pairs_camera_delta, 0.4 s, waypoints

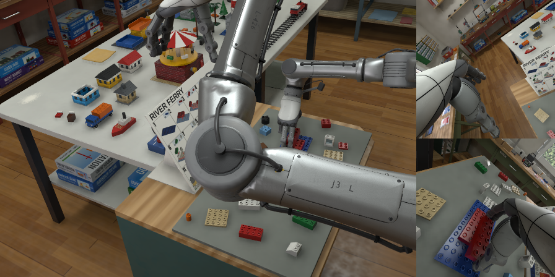R 291 -3 1472, 9 76 64, -41 61 -68, 90, tips 10 -4 133, 27 101 135, 8 102 135, -11 47 60. L -40 -173 826, 6 80 60, 90 21 -37, 104, tips 9 10 133, 25 -112 135, 6 -113 135, -11 -113 131. Base. Camera 957, -6 -80 -60

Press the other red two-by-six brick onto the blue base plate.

R: position x=+0 y=+13 z=+8 rotation rx=+0.9 ry=+0.3 rz=-0.1 grip=-15 thumb thumb_x=+1 thumb_y=+27 thumb_z=+1 index index_x=-3 index_y=-11 index_z=+1 middle middle_x=-1 middle_y=-8 middle_z=+0 ring ring_x=+0 ring_y=-1 ring_z=+0 | L: position x=-2 y=+0 z=+3 rotation rx=-0.1 ry=+0.0 rz=-0.1 | base forward=+0 left=+0 turn_left=+0.0
